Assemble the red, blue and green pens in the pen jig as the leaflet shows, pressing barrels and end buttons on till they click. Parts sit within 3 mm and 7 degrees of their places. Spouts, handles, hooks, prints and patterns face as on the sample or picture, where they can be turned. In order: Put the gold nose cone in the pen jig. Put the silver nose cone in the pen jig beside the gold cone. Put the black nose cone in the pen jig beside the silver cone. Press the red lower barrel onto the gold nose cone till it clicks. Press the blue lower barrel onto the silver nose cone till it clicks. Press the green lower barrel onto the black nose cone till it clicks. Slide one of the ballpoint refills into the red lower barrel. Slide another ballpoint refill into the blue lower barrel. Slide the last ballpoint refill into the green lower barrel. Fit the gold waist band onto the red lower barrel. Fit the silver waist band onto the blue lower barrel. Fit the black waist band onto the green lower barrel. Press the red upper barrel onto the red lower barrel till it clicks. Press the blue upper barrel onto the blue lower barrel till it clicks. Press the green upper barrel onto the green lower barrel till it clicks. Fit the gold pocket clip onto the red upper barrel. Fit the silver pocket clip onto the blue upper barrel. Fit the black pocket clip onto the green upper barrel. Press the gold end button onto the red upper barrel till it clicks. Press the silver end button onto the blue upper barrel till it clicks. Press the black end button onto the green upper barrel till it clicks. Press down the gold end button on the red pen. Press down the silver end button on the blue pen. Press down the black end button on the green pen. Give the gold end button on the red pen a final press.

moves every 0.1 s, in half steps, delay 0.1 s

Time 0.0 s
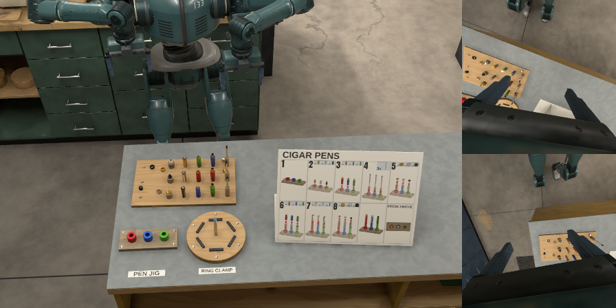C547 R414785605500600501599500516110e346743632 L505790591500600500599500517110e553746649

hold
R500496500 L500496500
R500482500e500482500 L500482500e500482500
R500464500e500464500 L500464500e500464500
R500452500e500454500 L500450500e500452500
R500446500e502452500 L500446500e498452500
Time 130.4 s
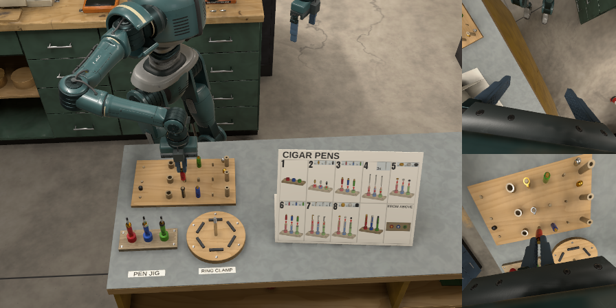C547 R454828533500600500600500501007e383759551 L557770636500600500558500581110e551726710

R432464420
R432464420
R432464420
R432466420498498502500
R433468418
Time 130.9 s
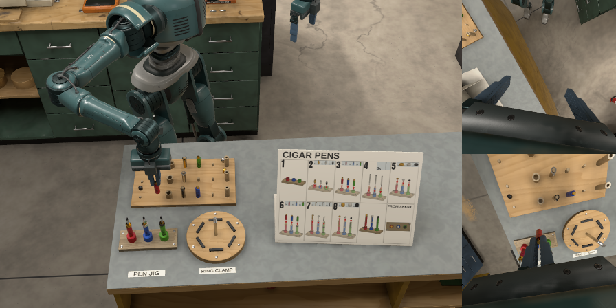C547 R436818513500600501600500502007e375759555 L557770636500600500558500581110e551726710

R432474420
R439486427
R449500441
R466510460
R482516477
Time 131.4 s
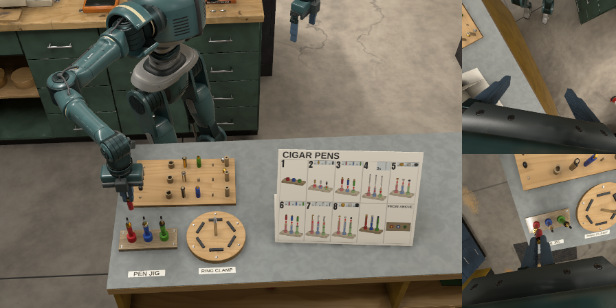C547 R419813494500600501600500503007e376759554 L557770636500600500558500581110e551726710

R493514491
R498508498
R502504500
hold
hold
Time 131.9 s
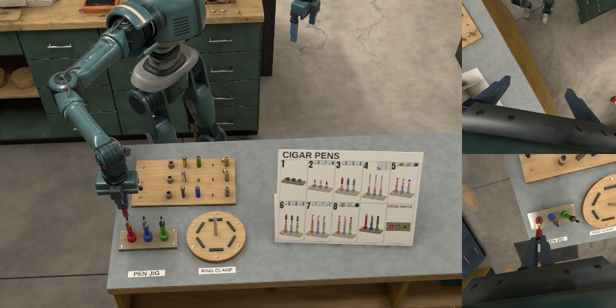C547 R417816491500600500600500503007e377759553 L557770636500600500558500581110e551726710

R500500500
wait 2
R500504500
R500508500498498502500
R500516500
R498520500500500500500
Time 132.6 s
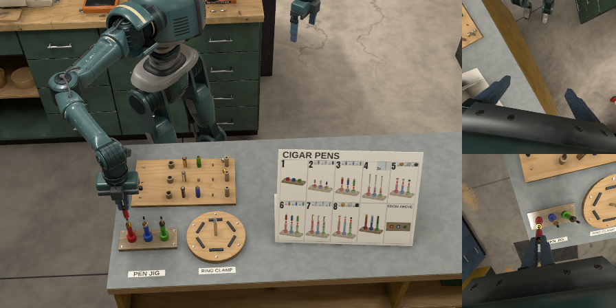C547 R417817491499600499600501504007e377759553 L557770636500600500558500581110e551726710

R500524500
R500524500
R500524500
R500522500
R500518500
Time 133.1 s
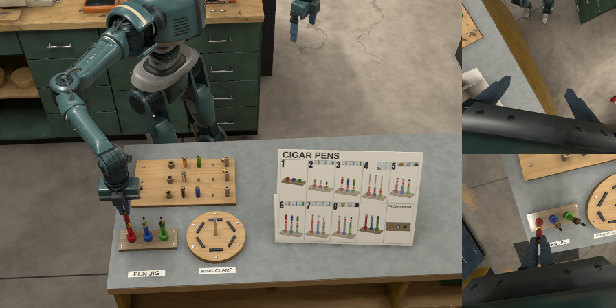C547 R417823491499600500600501503007e378760553 L557770636500600500558500581110e551726710

R500512500
R500508500
R500512500
R500520500
R498526500
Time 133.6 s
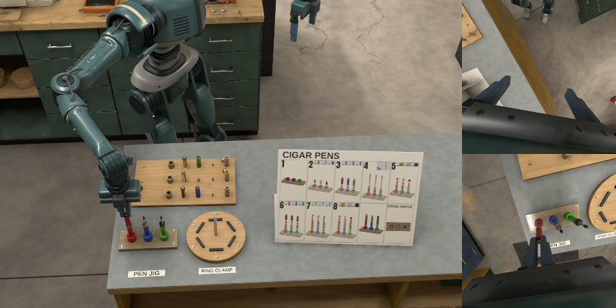C547 R417826491499600499600501503007e378760553 L557770636500600500558500581110e551726710

R496530501
R496530501
R496530501
hold
hold
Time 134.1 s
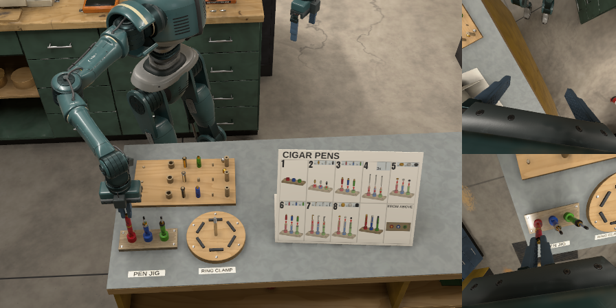C547 R417827491500600498600500503008e378760553 L557770637500600500558500581110e551726710

hold
hold
R494512497498500502500
R495498495492500501500
R497496495
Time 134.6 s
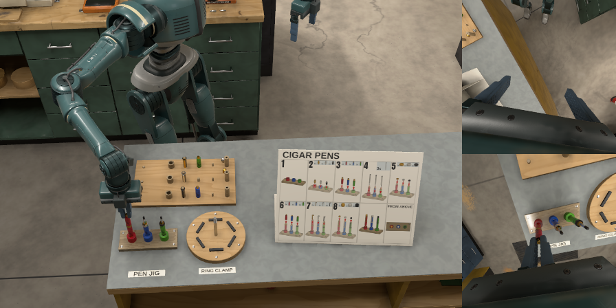C547 R417827491500600497600501504007e378760553 L557770636500600500558500581110e551726710

R500498498496500501513
hold
hold
hold
R498498500
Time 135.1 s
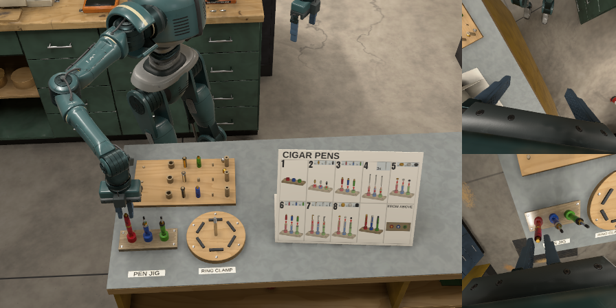C547 R417826490499600494600501504021e376760554 L557770636500600500558500581110e551726710

R500490502
R504482503
R513474510
R525470522
R548480540502502500500
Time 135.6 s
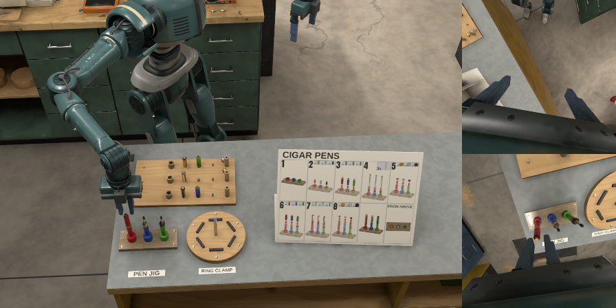C547 R418822491499600494600501503021e376760554 L557770636500600500558500581110e551726710

R568496556
R578514566504500499500
R580522568504500499500
R580528570504502499500
R580528570504502501500
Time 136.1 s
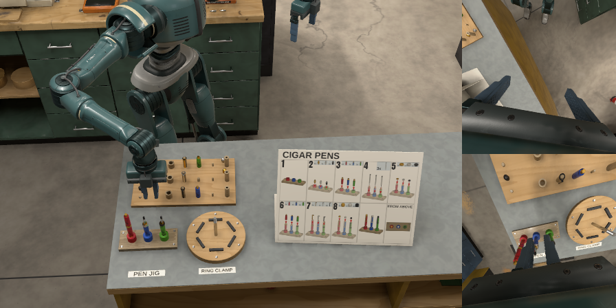C547 R437823507499600496600501503021e377760553 L557770636500600500558500581110e551726710

R580530568
R580530566502500498500
R578536568504500499500e548502480
R574538565504502499500
R564542553
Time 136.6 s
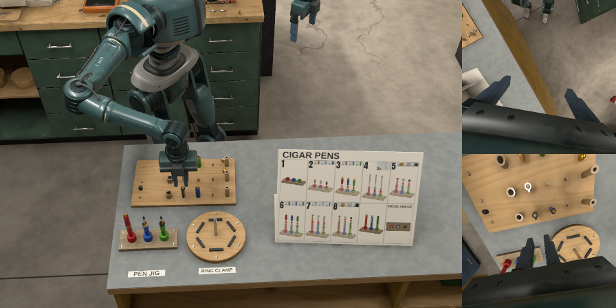C547 R457832524499600499600501502021e388761549 L557770636500600500558500581110e551725710

R548544540
R530538525502500500500
R514528512
R505518505
R502508500
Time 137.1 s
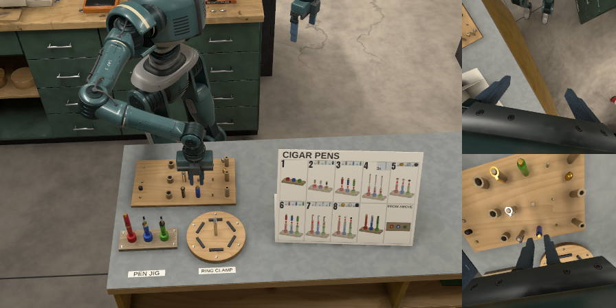C547 R467841532499600500600501501021e398764546 L557770636500600500558500581110e551725710

R500502500
hold
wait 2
R500506500
R500514500
R500522500
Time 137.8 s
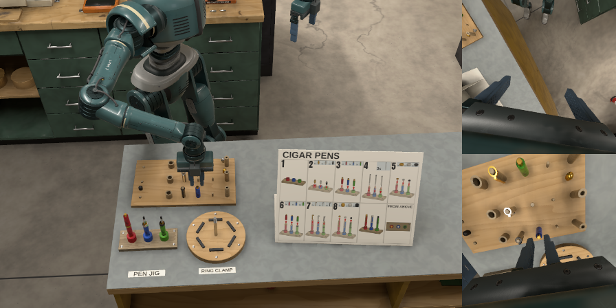C547 R467842532499600500600501501021e398764546 L557770636500600500558500581110e551725710

R500524500
R500518498
R500510498
hold
hold
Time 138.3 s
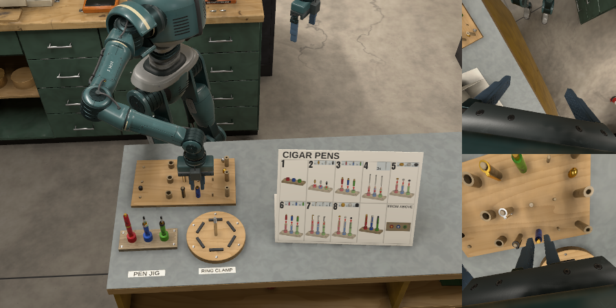C547 R467847532499600500600501501021e399766546 L557770636500600500558500581110e551725710

R500500500500500500480
hold
hold
hold
hold
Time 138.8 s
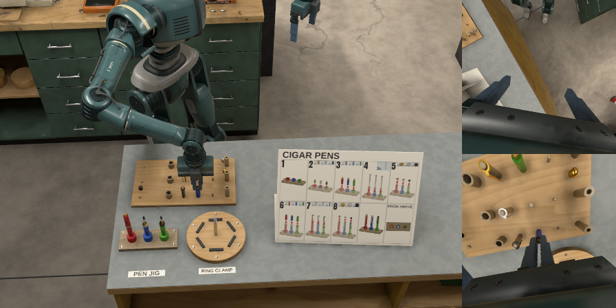C547 R467847532499600500600501501008e399766546 L557770636500600500558500581110e551725710

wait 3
R500490500
R498478500
R493456493
R487436484
R471424467
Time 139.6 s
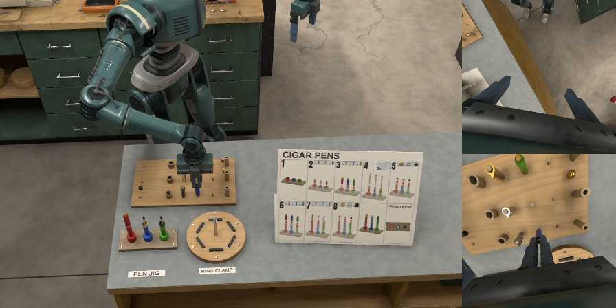C547 R466842531499600500600501501007e398764546 L557770636500600500558500581110e551725710

R454424450500498500500
R440432435
R433442426
R430450421
R428454419500498500500
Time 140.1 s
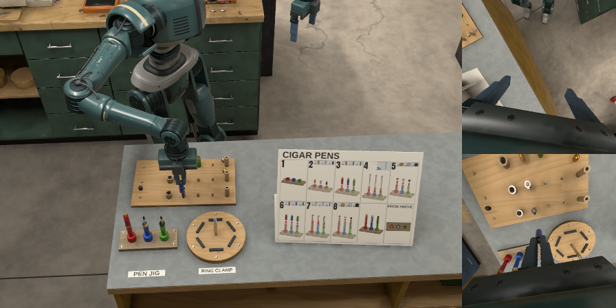C547 R454824518499600500600501502007e387760549 L557770636500600500558500581110e551725710

R428456419
R428462421
R433474426
R442488434498498502500
R461504455
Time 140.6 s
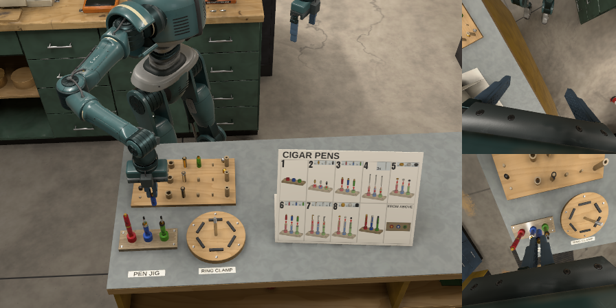C547 R435814498500600501600500503007e383759550 L557770636500600500558500581110e551725710

R478514474
R492514489
R498510498
hold
R500502500
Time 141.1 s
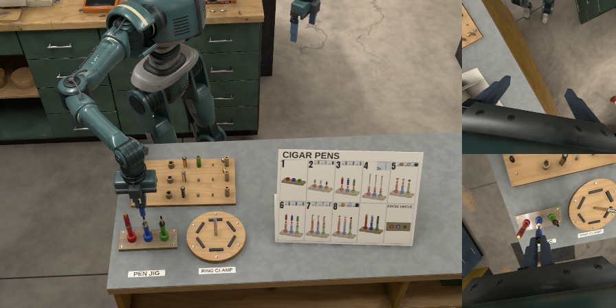C547 R429816491499600500600501504007e385759550 L557770636500600500558500581110e551725710

hold
hold
R500504500
R500508500
R500516500
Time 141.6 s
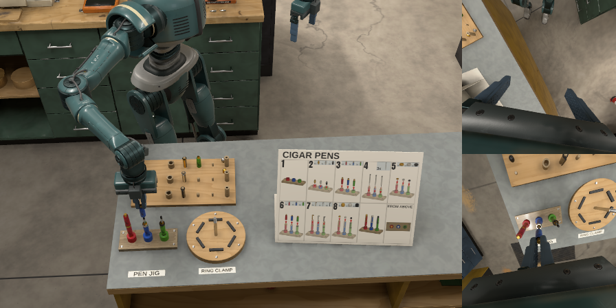C547 R429817491499600500600501504007e385759550 L557770636500600500558500581110e551725710

R500522500
R500524500
R500524500
R500524500
R500522500
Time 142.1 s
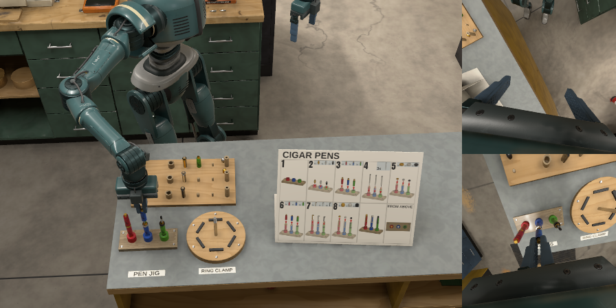C547 R429822491499600500600501504007e385760550 L557770636500600500558500581110e551725710

R500516500
R500510500
R500510500
R498514500
R498520500502500500500
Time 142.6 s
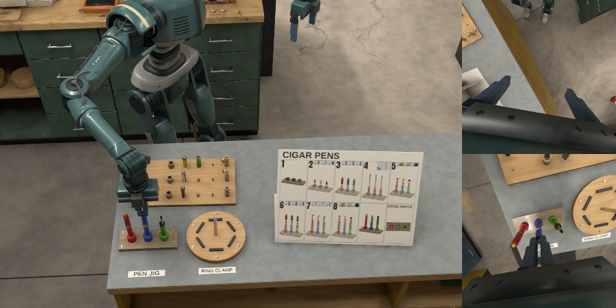C547 R430825491500600500600500504007e385761550 L557770636500600500558500581110e551725710

R496528499
R496532501
R496536501
hold
R496532499
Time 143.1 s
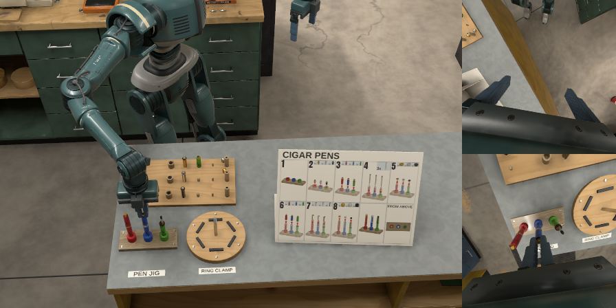C547 R430827491500600500600500503008e386761549 L557770637500600500558500581110e551725710

hold
hold
hold
hold
hold
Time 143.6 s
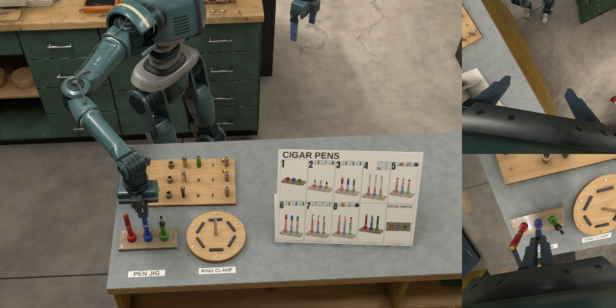C547 R430827491500600500600500503007e386761549 L557770637500600500558500581110e551725710

hold
hold
hold
hold
hold
hold
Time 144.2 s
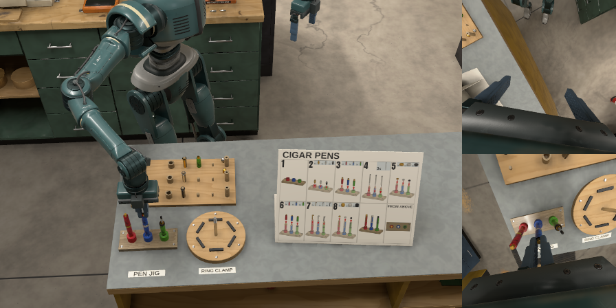C547 R430827491500600500600500503007e386761549 L557770637500600500558500581110e551725710

R496512497496500501500
R498498498492500501500
R499496496494500501500
R500496498496500501513
hold
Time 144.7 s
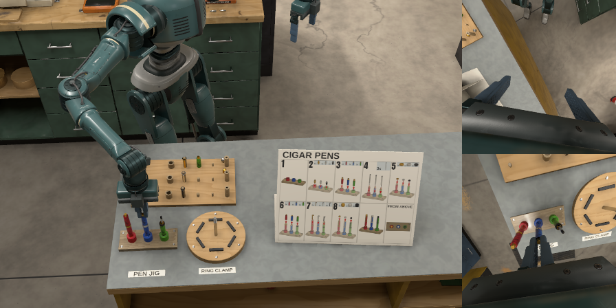C547 R429827490500600497600500503007e384761550 L557770635500600500558500581110e551726710

hold
hold
hold
R500492500
R501482504
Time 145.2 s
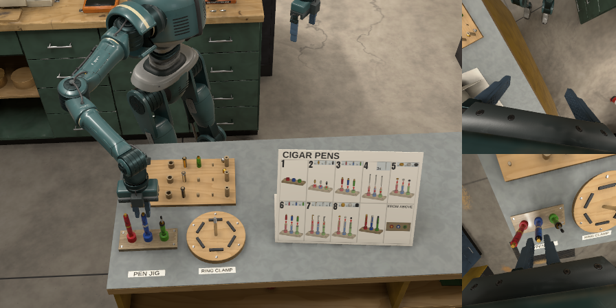C547 R429826490499600495600501503020e383761550 L557770636500600500558500581110e551725710

R509472518
R518468535502500500500
R530478564
R543494586
R546510599502502500500
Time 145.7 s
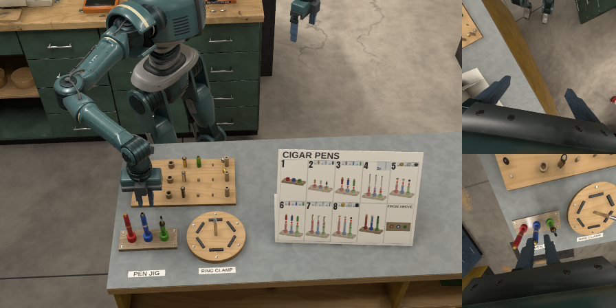C547 R433820498499600496600501503020e380760552 L557770636500600500558500581110e551725710

R550518602
R550524602504502499500
R550526602
R550526602
R550524602504500501500
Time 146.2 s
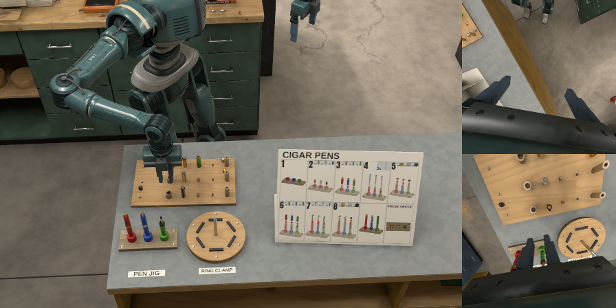C547 R444823521499600497600501502020e378760553 L557770636500600500558500581110e551725710

R550524602
R548526599e537506482
R547530597502502500500e546508481
R547532595e550512480
R541538584e554518483
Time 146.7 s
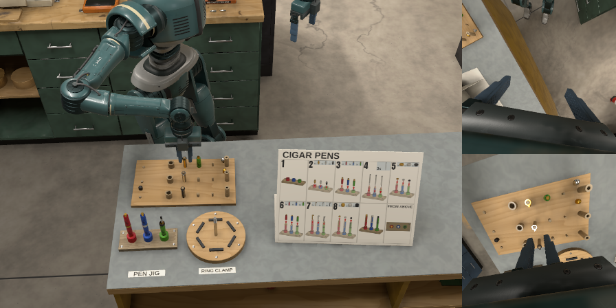C547 R459831549499600498600501502020e386762549 L557770636500600500558500581110e551725710

R534542566502500498500e551514486
R519538544e534516493
R511528522e519512497
R503518509
R502512502
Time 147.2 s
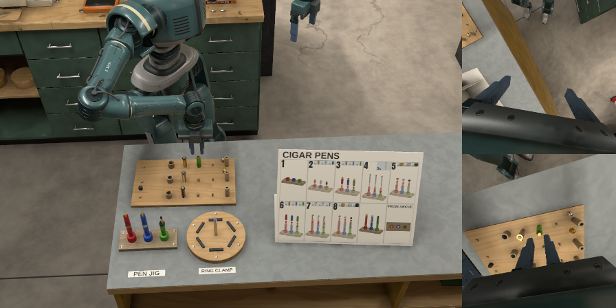C547 R466840565499600499600501501020e397766546 L557770636500600500558500581110e551725710

hold
hold
hold
R500506498
R500514498
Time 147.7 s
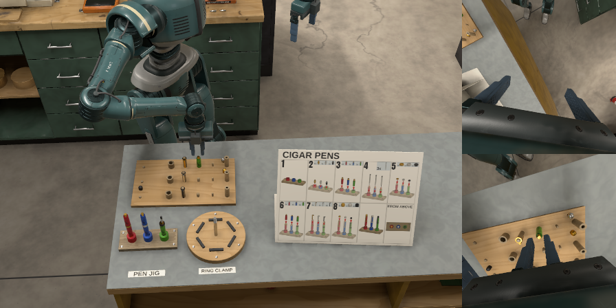C547 R466842565500600499600500501020e397767546 L557770636500600500558500581110e551725710

R500522500
R500522502
R500516500
R500510498
hold
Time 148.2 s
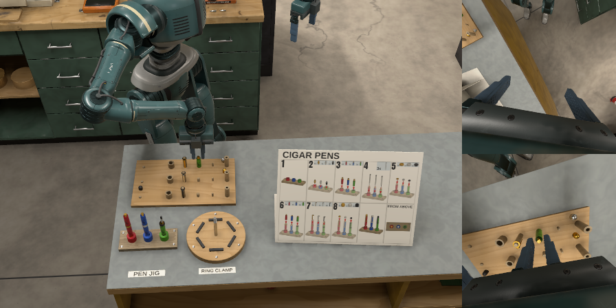C547 R466846565499600499600501501020e398768546 L557770636500600500558500581110e551725710

hold
R500500502502500500480
hold
R500500500
hold
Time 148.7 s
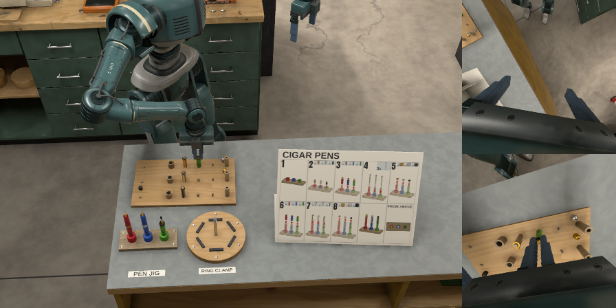C547 R466847565499600500600501501008e399768546 L557770636500600500558500581110e551725710

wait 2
R500492500
R500480498
R498460489
R492444476
R484438451
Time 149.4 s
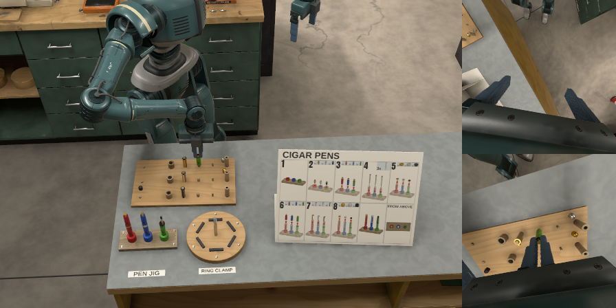C547 R466843564499600500600501501007e397767546 L557770636500600500558500581110e551725710

R476438427
R470446410
R469454404
R468462401498498502500
R468464399
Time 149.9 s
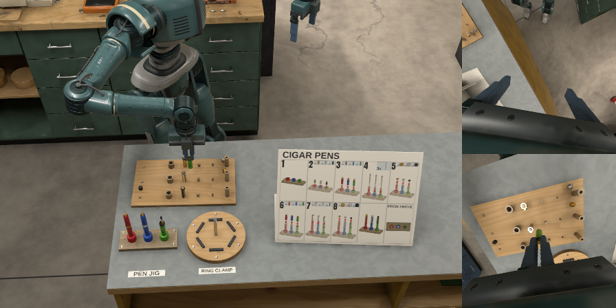C547 R460828545499600501600501501007e387762549 L557770636500600500558500581110e551725710

R466464397
R466464397500500500500
R466464397
R468466399500498500500
R468468397
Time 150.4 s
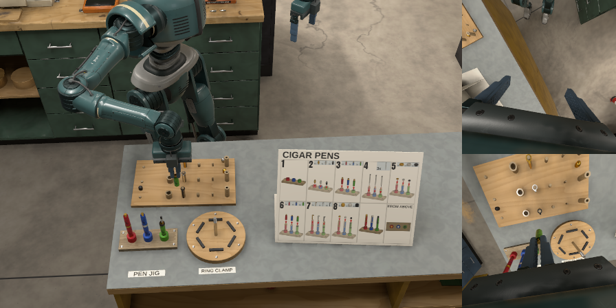C547 R451818519499600501600501502007e384760550 L557770636500600500558500581110e551725710

R468472399
R470484410e530492489 Le500502500
R474498423e532492489
R484510447498498502500
R492518472
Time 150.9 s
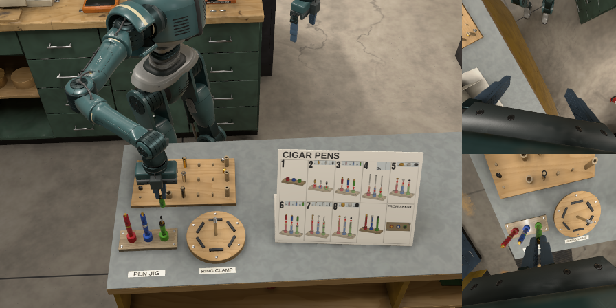C547 R443813495500600501600500503007e391759547 L557770636500600500558500581110e551725710

R498516489
R499510496
hold
hold
hold
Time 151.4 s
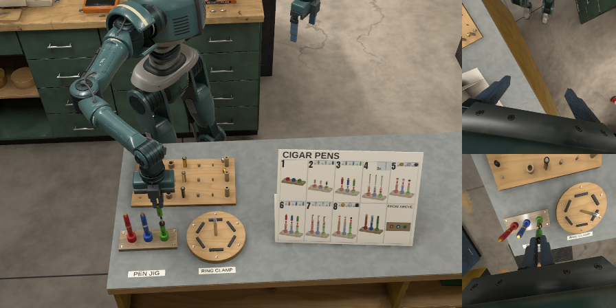C547 R442816491499600501600501504007e394760547 L557770636500600500558500581110e551725710

R502504502498500500500
R502510502
R500518502
R500522500
R500524500
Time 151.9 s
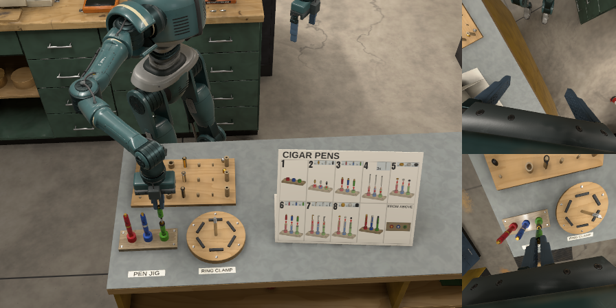C547 R442819491499600500600501504007e393760547 L557770636500600500558500581110e551725710

R500524500
R500524500
R500522500
R500516500
R500510500
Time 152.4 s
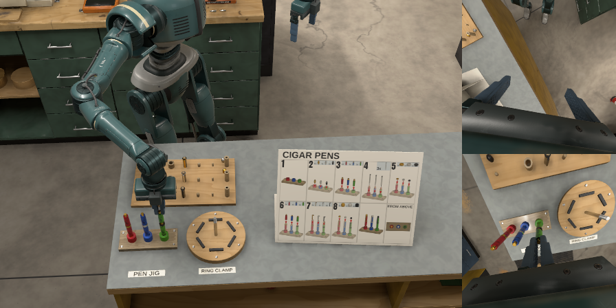C547 R442825491499600500600501504007e393762547 L557770636500600500558500581110e551725710

R500510500
R500514500
R498522500
R496528499
R496534501
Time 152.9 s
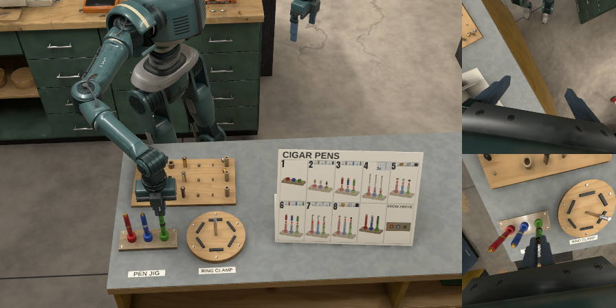C547 R442826491500600499600500504007e393762547 L557770636500600500558500581110e551725710

R494538501
R494534499
R494532499502500502500
hold
hold
R496514497497500504500
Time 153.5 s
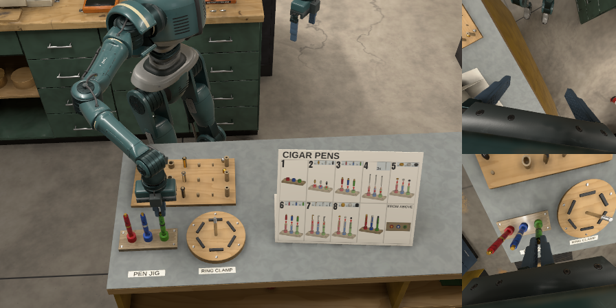C547 R442827492500600499600500503007e393762547 L557770637500600500558500581110e551725710

R499500496491500503500
R499496496
R499498496496500499513
R500498498
hold
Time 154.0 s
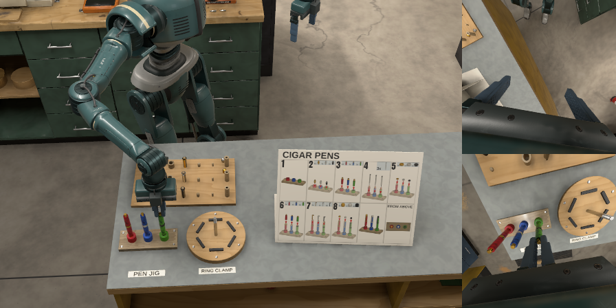C547 R442827491499600495600501503014e392762547 L557770636500600500558500581110e551726710

hold
R500498500
R500492500
R500482502500500500505
R500466512
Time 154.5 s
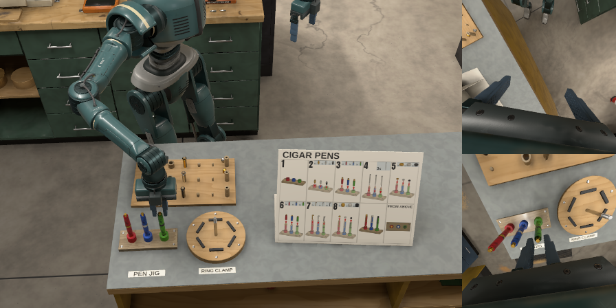C547 R442825491499600495600501503021e391762547 L557770636500600500558500581110e551725710

R504458527
R509466554
R513480581502502500500
R516502598
R517520604504502501500
